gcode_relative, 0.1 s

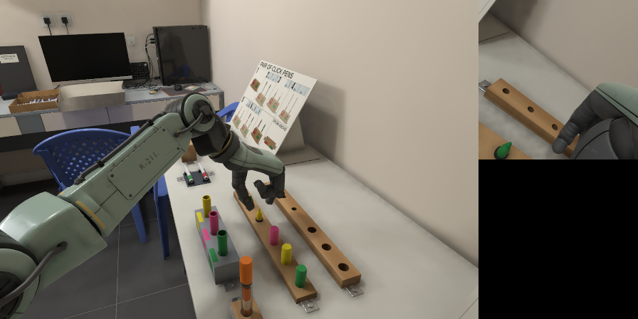R 435 526 68, 7 3 -100, 92 39 8, 14, tips 20 33 148, 21 80 150, 8 52 89, -13 49 80. Camera 435 -18 450, -7 89 -45, 100 7 -2

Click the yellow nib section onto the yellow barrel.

G91 G1 X0.1 Y0.1 Z-4.1 A0.0 B0.0 C0.0 S14.3
